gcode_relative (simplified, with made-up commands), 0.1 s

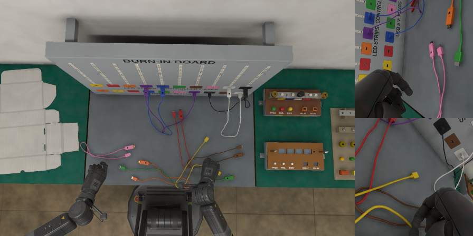R 329 -221 27, -4 -23 -97, 99 -16 0, 0, tips 17 40 107, 19 52 108, 6 45 63, -10 42 56, -22 41 51. L 313 290 106, 37 44 -82, -77 64 0, 43, tips 15 -8 118, 15 -88 121, 6 -43 74, -10 -40 66, -22 -39 60. Base. Camera 402 -62 1275, 13 -1 -99, 1 -100 1

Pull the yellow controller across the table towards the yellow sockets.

T1 G91 G1 X2.8 Y2.0 Z2.5 A-0.4 B0.0 C4.1 S0.0
T2 G91 G1 X-3.5 Y-23.9 Z-2.5 A0.0 B0.2 C-3.6 S56.2
T2 M100 (thumb) 2.7 1.0 0.2
